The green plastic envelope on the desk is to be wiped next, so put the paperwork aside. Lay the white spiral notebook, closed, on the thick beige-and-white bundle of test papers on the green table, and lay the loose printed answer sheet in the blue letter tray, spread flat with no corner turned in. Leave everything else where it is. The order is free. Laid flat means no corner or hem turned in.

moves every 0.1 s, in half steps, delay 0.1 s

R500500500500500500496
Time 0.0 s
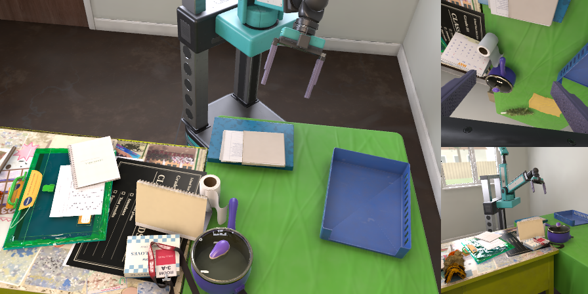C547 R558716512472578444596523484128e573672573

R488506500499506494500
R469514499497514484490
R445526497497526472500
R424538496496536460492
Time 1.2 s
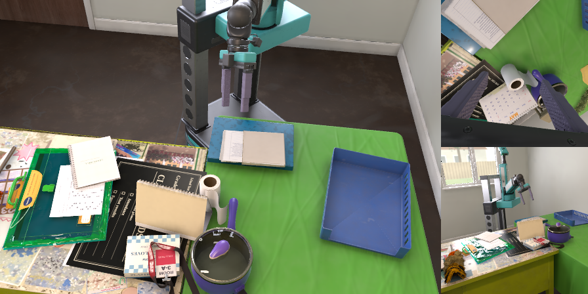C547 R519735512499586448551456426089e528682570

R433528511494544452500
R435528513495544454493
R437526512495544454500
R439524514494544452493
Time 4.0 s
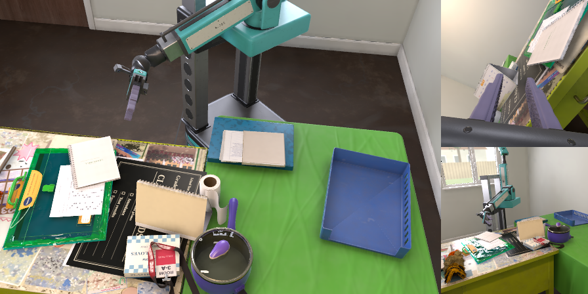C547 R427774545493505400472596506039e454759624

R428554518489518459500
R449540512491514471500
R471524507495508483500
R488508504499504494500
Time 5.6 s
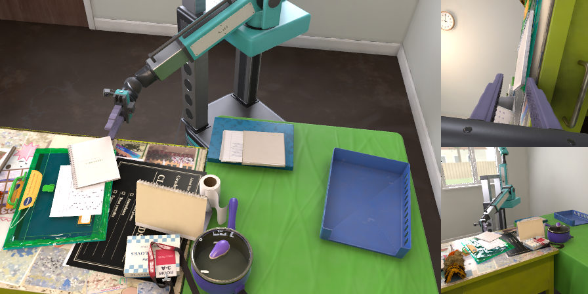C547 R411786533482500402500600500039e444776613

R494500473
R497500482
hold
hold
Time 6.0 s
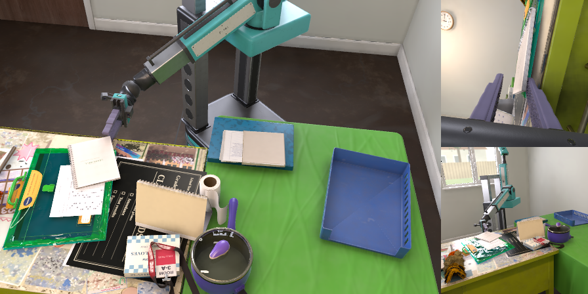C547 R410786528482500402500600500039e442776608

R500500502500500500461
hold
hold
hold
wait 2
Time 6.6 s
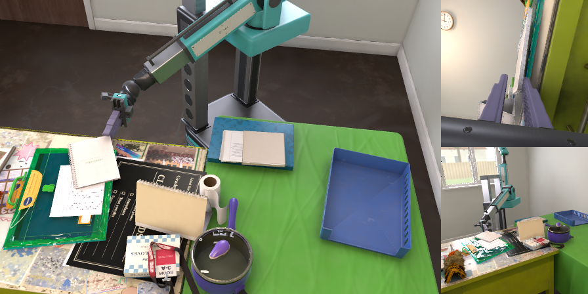C547 R410786528482500402500600500013e442776608

hold
hold
hold
hold
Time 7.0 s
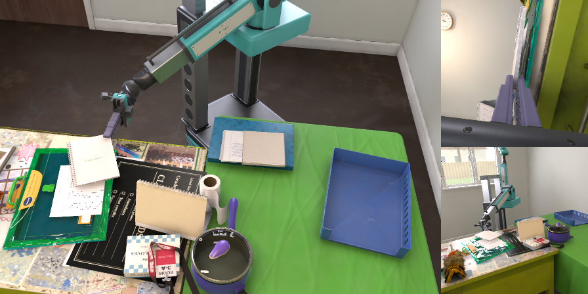C547 R410787528482500402500600500006e442776608

R502476500
R507450503
R522428513500494500500
R540416522498488500500
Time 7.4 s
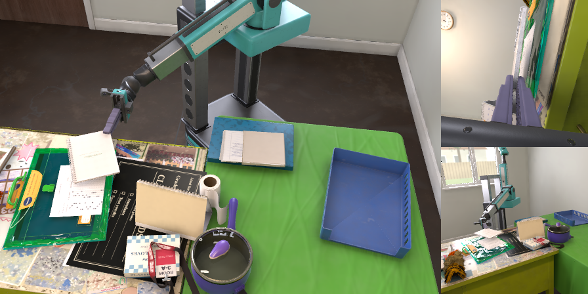C547 R411780529482501402500600501006e443771608

R564422534498480502500
R584438543500474502500
R595452545502470502500
R602460540500468502500
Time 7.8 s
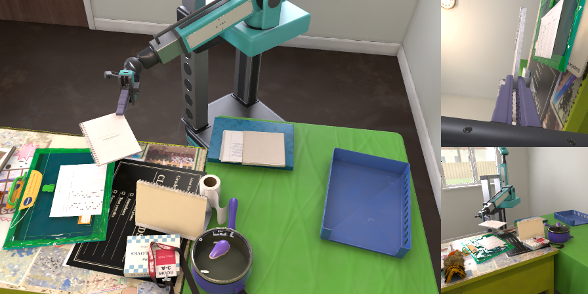C547 R426765537498503400499600503006e448757616

R610470531500466500500
R615478522500464500500
R619486511502462502500
R620494503502462502500
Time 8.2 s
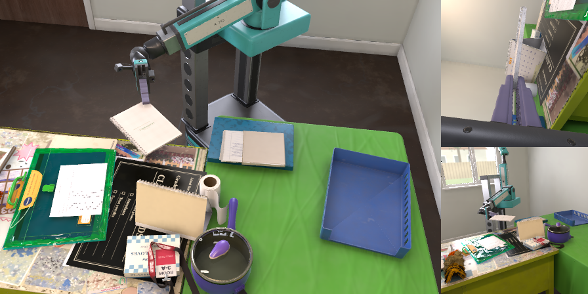C547 R449759543523505403498600504006e454749622

R621500498500464502500
R621504495500464502500
R618506493502464502500
R618510491502464500500
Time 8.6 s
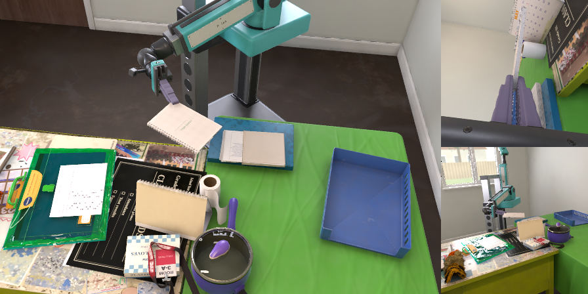C547 R475759543548507412495600505006e461747618

R617514487502464500500
R615518483502466502500
R613520482502466502500
R611524482502466502500
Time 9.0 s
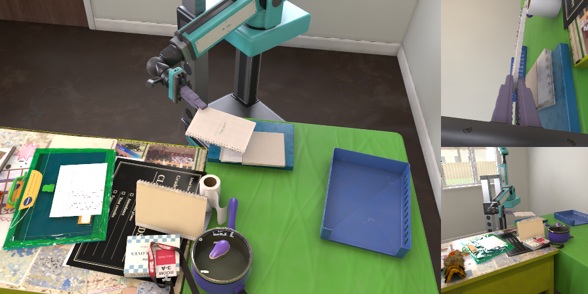C547 R500763541568510428492599507006e470748608

R596528482505472503500
R581532485507478507500
R553534487508486509500
R525532492508494509500
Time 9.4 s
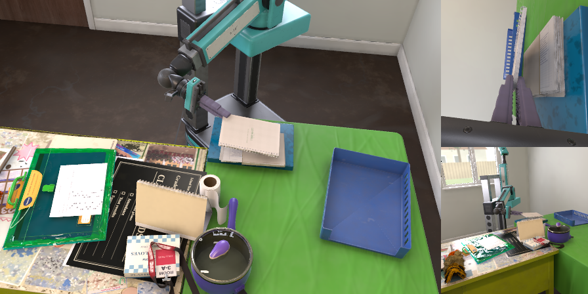C547 R520770537581518444485598510006e480750594

R508520497503498506500
hold
R500500500500500500500
hold
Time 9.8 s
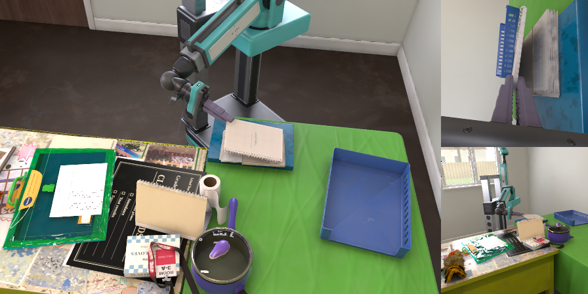C547 R521773537581521445483598511006e481750593

R500500500500500500526
hold
hold
hold
hold
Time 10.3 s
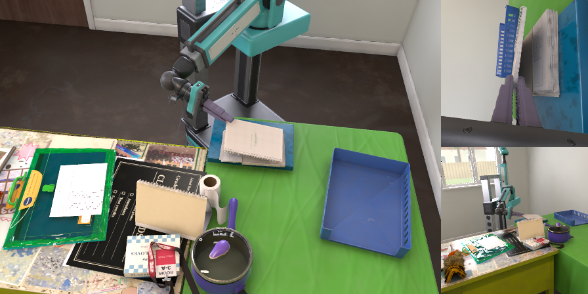C547 R521773537581521445483598512017e481750593

hold
hold
R502504498505498505500
R504510497508496513500
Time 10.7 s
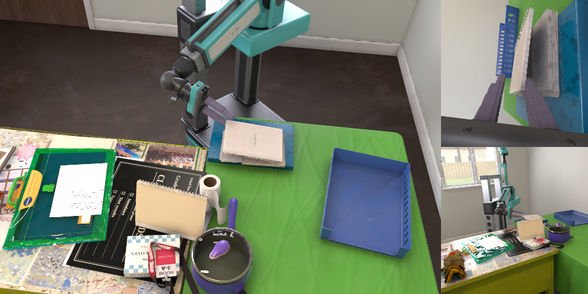C547 R521773537581521445482598512032e481750593

R504514499514494522500
R504518501517494528500
R504520499519492531500
R504520499519492531500
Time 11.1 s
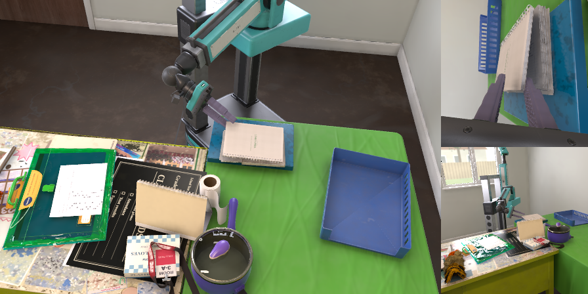C547 R522776537578540452465591521032e483743590

R500516500517494528500
R498514502514494522500
R485510510510496515500
R472504517505498507500
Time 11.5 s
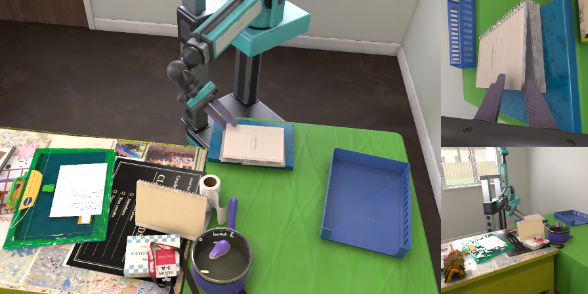C547 R522780537570560462447580528032e488734584

R464498518
R464494514500502500500
R458476505500510500500
R455458495500518500500
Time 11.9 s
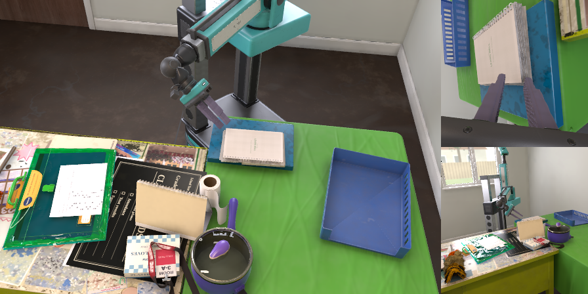C547 R514779541569562462446579530032e483733586

R460454490500518500500
R470464489500514500500
R483480493500508500500
R493492497
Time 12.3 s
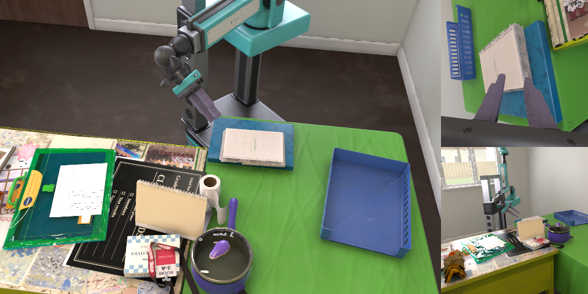C547 R506770539564562454450579536032e479726589

hold
R500500500
R498500498500502500500
R480500487500508500500
R459498470500514500500
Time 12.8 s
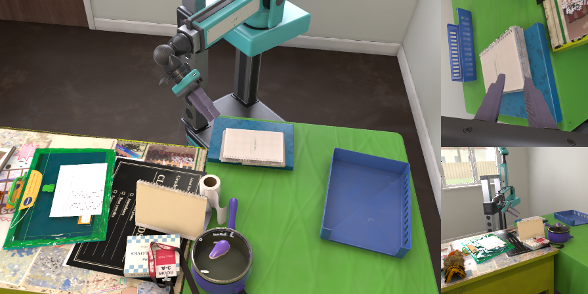C547 R506770538563562453450579537032e478725589

R434496454502520502500
R415496441502526502500
R407496436502530502500
R404496435502532502500
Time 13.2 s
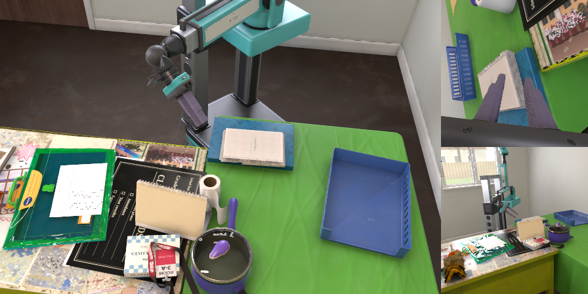C547 R490769527554563444457578546032e468724583

R402496435502532502500
R402496435502532502500
R402494435502532502500
R402494435500532502500
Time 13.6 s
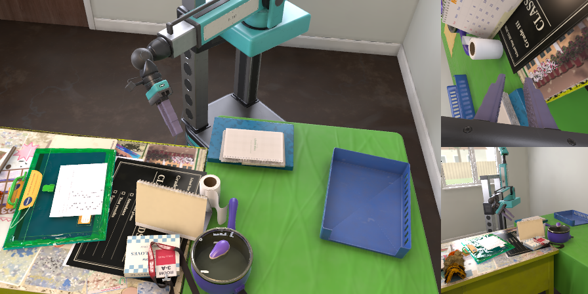C547 R472769515542564436467577555032e460722578

R402496435500532502500
R404500435502532502500
R404502435502530502500
R406506434502528502500
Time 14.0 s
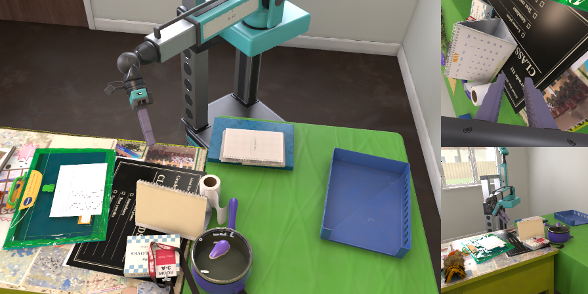C547 R451768501526566429480575562032e451721568

R408512432503526504500
R410514432501524504500
R410518432500522502500
R412522431500520502500
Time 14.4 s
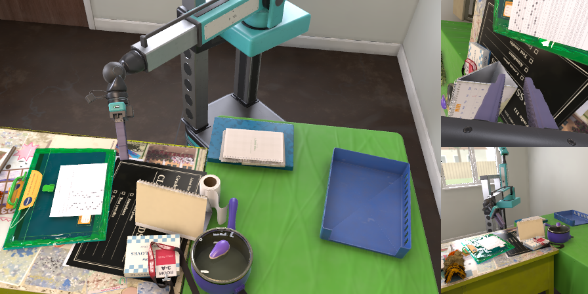C547 R431770486511567427491574566032e441722555

R414526431500518502500
R416528431502518502500
R416528431502518502500
R420530434500516502500
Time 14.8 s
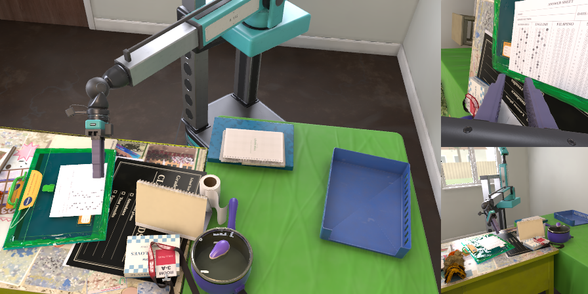C547 R412775471501568427500573568032e429726540

R439534447500512502500
R457538462500508500500
R478536479
R493530495500502500500
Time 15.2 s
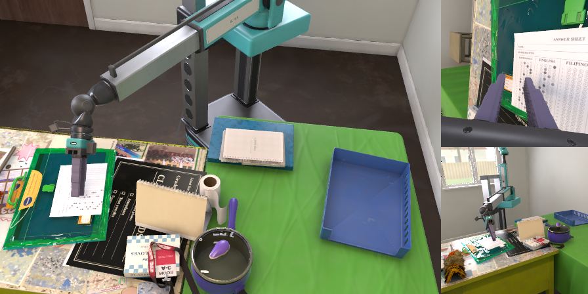C547 R399782459494568427506573568032e420732528

R502516502500502502500
hold
R502504500
hold
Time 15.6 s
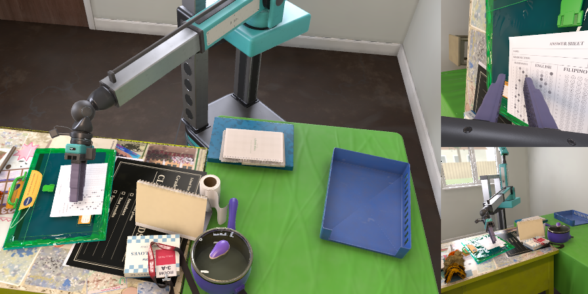C547 R398786459493568427506573568032e420736528

R500504502
R501504518
R502504538
R505504556
R507504568
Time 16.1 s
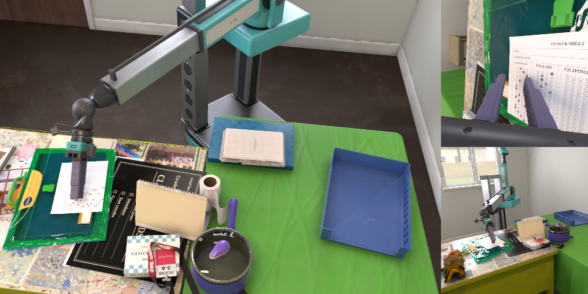C547 R398786462493568427506573568032e420736531

R504504574
R504504576
R504504574
R504504574
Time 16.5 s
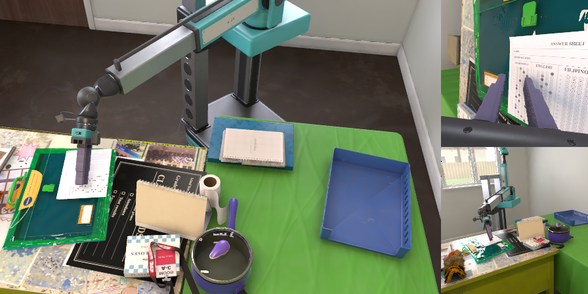C547 R399786477493568427506574568032e422736545

R506504574
R504504576
R504504574
R505504570
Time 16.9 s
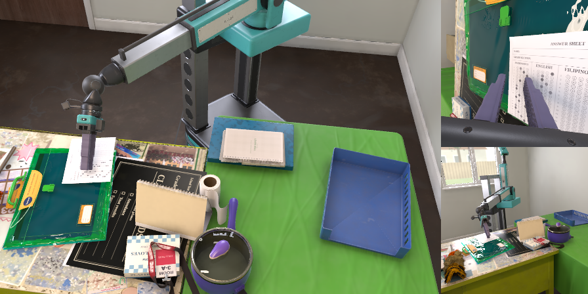C547 R399786493493568427506574567032e423735560

R505504558
R503502544
R500484526
R501468518498498500503
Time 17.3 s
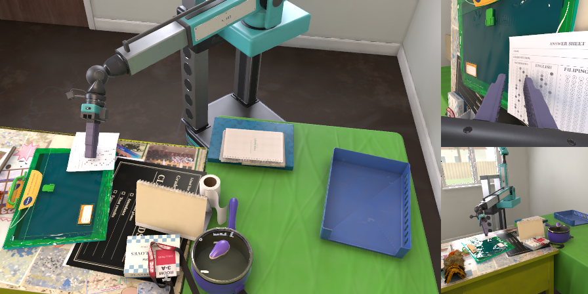C547 R400786505493568427506573568032e425735571

R498470539488498502500
R495484572478496502506
R497496592472496503500
R497502596470496503503
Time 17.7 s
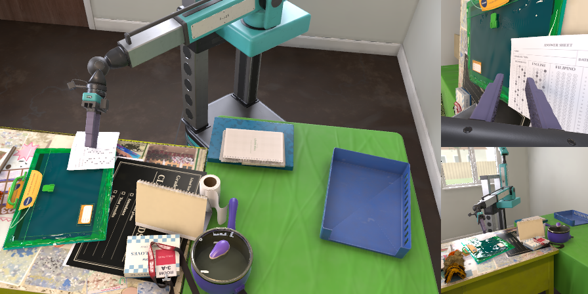C547 R400781514494562422505579561038e425735583

R497506596470494503500
R495506596470494503503
R495508596470496503500
R497514594470496505500
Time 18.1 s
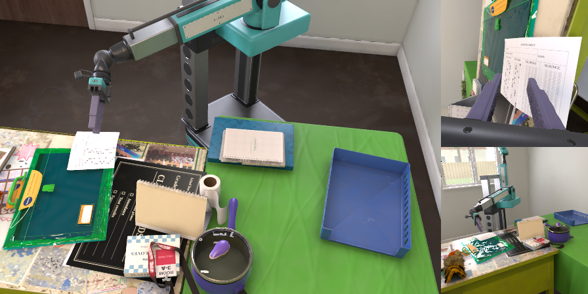C547 R399781535496542410501591542044e424747609

R498536573476496504500
R498558547484496501500
R499558518492498499500
R501544504498500500503
